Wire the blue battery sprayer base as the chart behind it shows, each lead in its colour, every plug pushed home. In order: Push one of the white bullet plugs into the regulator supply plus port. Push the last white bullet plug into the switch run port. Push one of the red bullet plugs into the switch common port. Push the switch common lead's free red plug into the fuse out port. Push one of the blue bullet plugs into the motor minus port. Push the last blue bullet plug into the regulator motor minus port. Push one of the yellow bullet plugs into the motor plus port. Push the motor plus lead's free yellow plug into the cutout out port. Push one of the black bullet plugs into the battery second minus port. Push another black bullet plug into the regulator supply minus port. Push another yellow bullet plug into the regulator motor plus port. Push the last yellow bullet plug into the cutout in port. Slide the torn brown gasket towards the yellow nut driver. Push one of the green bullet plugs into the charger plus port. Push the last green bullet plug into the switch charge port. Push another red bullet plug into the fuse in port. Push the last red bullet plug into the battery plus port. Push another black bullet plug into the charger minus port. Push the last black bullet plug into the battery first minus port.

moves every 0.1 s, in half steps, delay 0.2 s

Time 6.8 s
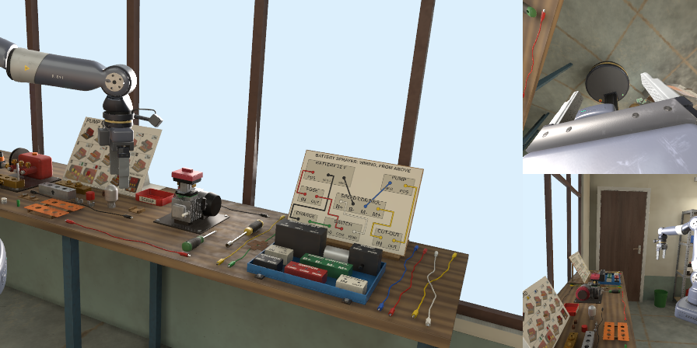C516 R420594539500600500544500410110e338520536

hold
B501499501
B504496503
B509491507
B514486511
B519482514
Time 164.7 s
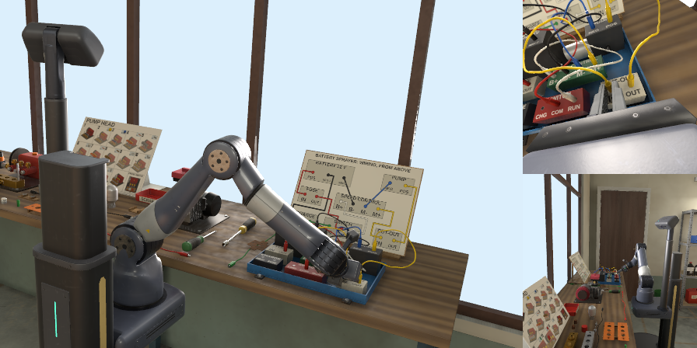C516 R568661571536556575590500457010e484578549

hold
R500500500500500500500
hold
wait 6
R500500500500500500515
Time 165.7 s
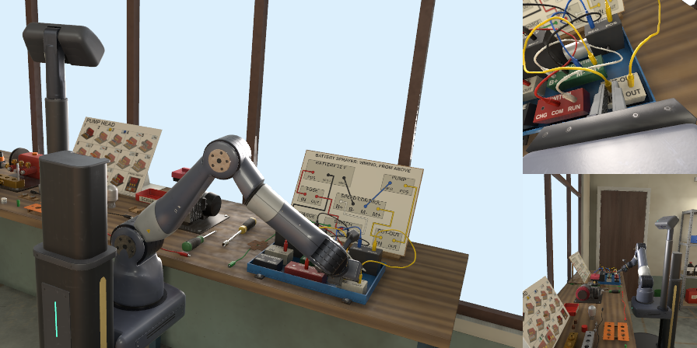C516 R568661571535556575590500457010e484577549

hold
hold
R498498501
R496496499
R492486492498502500500
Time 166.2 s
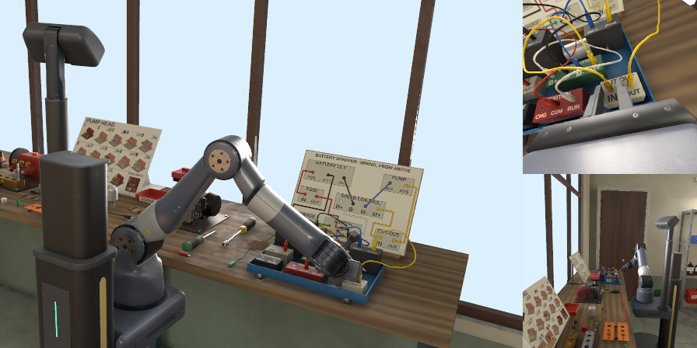C516 R568661571535556575590500457025e484578549

R486470480499506498500
R478442470499512498500
R471416464497516497500
R466398478496518501500
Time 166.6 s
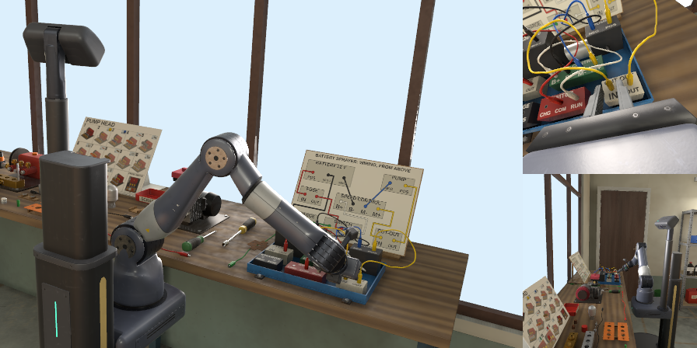C516 R567658568537557574590499455025e481575549

R464386498497518505500
R460386521497518512500
R456390539499520514500
R454404555500522516500
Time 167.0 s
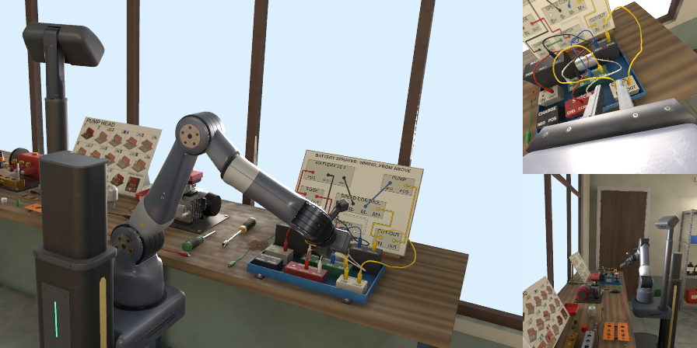C516 R560636564546559567583499444025e464563553

R451416567501522521515
R447428578505522524500
R443442583507522524526
R440456589509522525500
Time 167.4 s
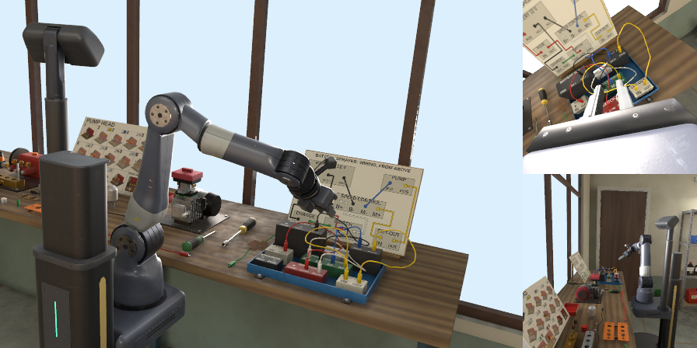C516 R549615575549565558572508431029e443555564

R439468594510522527519
R439482594509522531500
R436494596509524533500
R437510592507524532500
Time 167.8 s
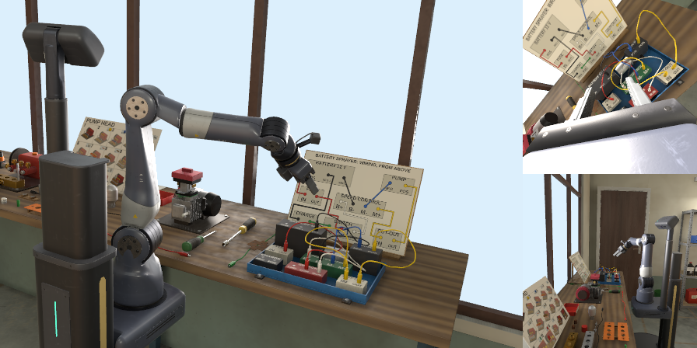C516 R536605594545571554556524421064e427553570

R438524590506524534500
R438538588504526536500
R441550583500528537500
R447562578498530536500
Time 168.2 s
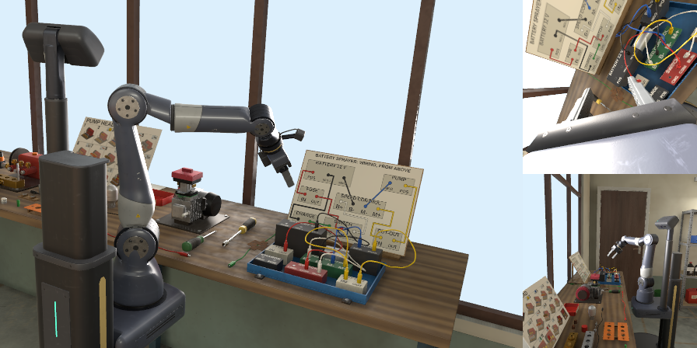C516 R522606615536579549532539414066e419553569

R452572571494530535500
R457586562490532535500
R463594553484534531500
R469604546481536530500
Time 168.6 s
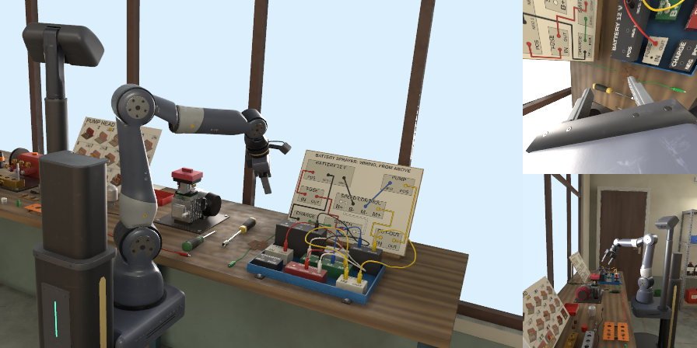C516 R510620632524589540501541409066e423553569

R475610537479536528500
R484612525476534523500
R490612514475532519500
R497600505478526515500
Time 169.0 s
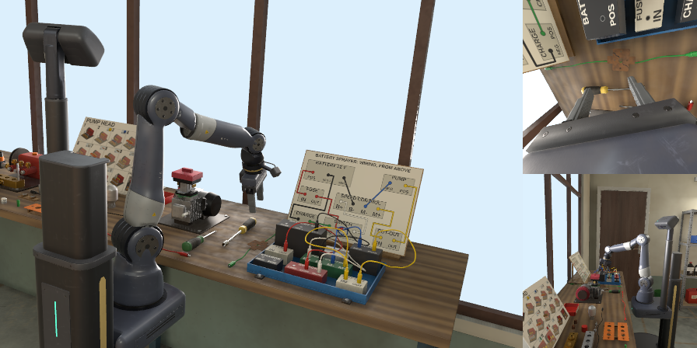C516 R503642642511597521468524408066e436554580

R500582500483520510500
R500554498490512508500
R500530498495504505500
R500514498498502501500
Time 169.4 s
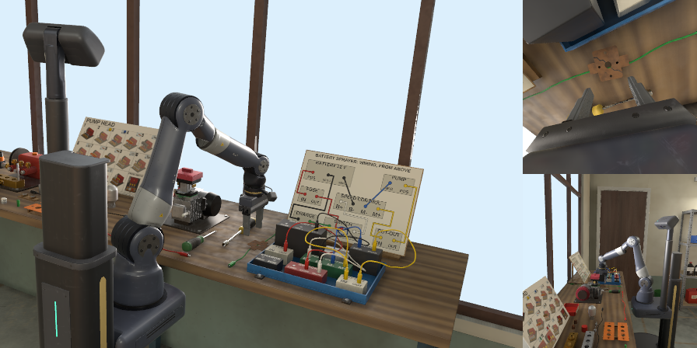C516 R502664644502600503448504414066e450559594

hold
hold
hold
hold
